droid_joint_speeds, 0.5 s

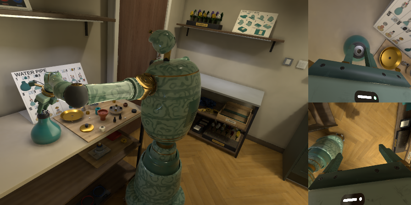R joints 91 14 87 122 53 122 3, 191 -568 175, 0 0 -100, 0 -100 0, 110. L joints 127 80 -123 101 95 -75 69, 522 511 183, 41 17 -90, 38 -93 0, 30. Torso joints 278. Base. Camera -384 918 716, 44 -78 -44, -83 -54 13

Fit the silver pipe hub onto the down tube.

[0.00, 0.00, 0.00, 0.00, 0.00, 0.00, 0.00, 0.00, 0.10, 0.05, 0.08, 0.16, 0.12, -0.28, 0.16, 0.73, 0.000, 0.000, 0.000, 0.000]
